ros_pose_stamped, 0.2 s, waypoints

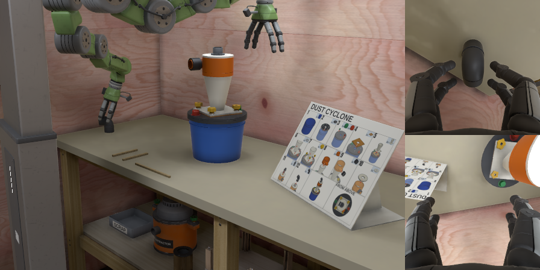R 699 -133 437, 2 0 -100, -3 100 0, 126, tips 18 -75 147, 18 74 146, -18 73 147, -18 -74 147. L 372 607 70, -28 17 -95, -53 -85 1, 60, tips 19 38 147, 18 -38 147, -18 -38 147, -18 38 147. Base. Camera -430 -1506 594, 52 81 -27, 84 -53 0
right_pose: {position: {x: 0.6991, y: -0.1335, z: 0.4372}, orientation: {x: -0.016, y: 1.000, z: 0.002, w: 0.008}}
right_gripper: {position: 0.1261}
right_thumb: {thumb_x: 0.0185, thumb_y: -0.0746, thumb_z: 0.1467}
right_index: {index_x: 0.0184, index_y: 0.0742, index_z: 0.1464}
right_middle: {middle_x: -0.0184, middle_y: 0.0735, middle_z: 0.1470}
right_ring: {ring_x: -0.0184, ring_y: -0.0742, ring_z: 0.1467}
left_pose: {position: {x: 0.3716, y: 0.6067, z: 0.0695}, orientation: {x: -0.948, y: 0.271, z: 0.160, w: 0.043}}
left_gripper: {position: 0.0597}
left_thumb: {thumb_x: 0.0190, thumb_y: 0.0379, thumb_z: 0.1469}
left_index: {index_x: 0.0184, index_y: -0.0379, index_z: 0.1469}
left_middle: {middle_x: -0.0184, middle_y: -0.0380, middle_z: 0.1470}
left_ring: {ring_x: -0.0184, ring_y: 0.0376, ring_z: 0.1467}
base: {forward: 0.0000, left: 0.0000, turn_left: 0.000}

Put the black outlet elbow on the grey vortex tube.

right_pose: {position: {x: 0.6987, y: -0.1337, z: 0.4372}, orientation: {x: -0.016, y: 1.000, z: 0.003, w: 0.008}}
right_thumb: {thumb_x: 0.0186, thumb_y: -0.0747, thumb_z: 0.1470}
right_index: {index_x: 0.0184, index_y: 0.0746, index_z: 0.1463}
right_middle: {middle_x: -0.0184, middle_y: 0.0743, middle_z: 0.1471}
right_ring: {ring_x: -0.0184, ring_y: -0.0734, ring_z: 0.1467}
left_pose: {position: {x: 0.3712, y: 0.6071, z: 0.0533}, orientation: {x: -0.950, y: 0.268, z: 0.157, w: 0.044}}
left_gripper: {position: 0.0511}
left_thumb: {thumb_x: 0.0180, thumb_y: 0.0344, thumb_z: 0.1464}
left_index: {index_x: 0.0184, index_y: -0.0334, index_z: 0.1464}
left_middle: {middle_x: -0.0184, middle_y: -0.0335, middle_z: 0.1465}
left_ring: {ring_x: -0.0184, ring_y: 0.0331, ring_z: 0.1462}
base: {forward: -0.0001, left: 0.0000, turn_left: 0.001}
